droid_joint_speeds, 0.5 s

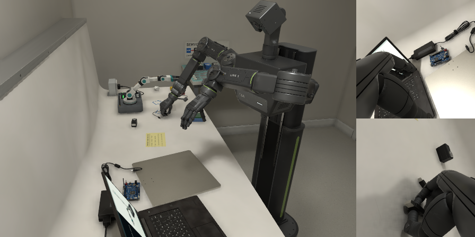R joints 53 106 -110 100 -131 -7 -161, 273 -571 750, 5 -19 -98, 98 21 1, 1, tips 14 27 90, 16 45 92, 5 37 56, -8 33 51, -18 33 46. L joints 112 33 -101 122 69 -81 92, 471 52 1027, 0 0 -100, -100 0 0, 81, tips 13 10 103, 18 -89 104, 3 -90 105, -11 -90 102, -24 -88 86. Torso joints 681. Base. Camera 1019 880 1525, -45 -78 -44, -87 50 1

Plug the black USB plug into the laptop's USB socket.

[-0.30, 0.02, 0.34, 0.05, -0.12, 0.03, 0.20, 0.90, 0.000, -0.007, 0.001, -0.002, 0.014, -0.001, 0.000, 0.000, 0.005, 0.000, 0.000, 0.003, 0.000, 0.000, 0.002, 0.00, 0.00, 0.00, 0.00, 0.00, 0.00, 0.00, 0.00, 0.000, 0.000, 0.000, 0.000, 0.000, 0.000, 0.000, 0.000, 0.000, 0.000, 0.000, 0.000, 0.000, 0.000, 0.000, 0.000, 0.000, 0.000, 0.000]
